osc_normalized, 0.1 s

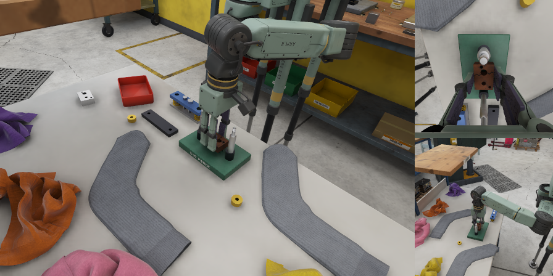R 606 307 56, 0 0 -100, 99 10 0, 38. Base. Camera 959 652 480, -52 -55 -66, -77 64 7

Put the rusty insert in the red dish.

[-0.001, 0.000, 0.021, 0.000, 0.000, 0.000, 0.55, 0.000, 0.000, 0.000]
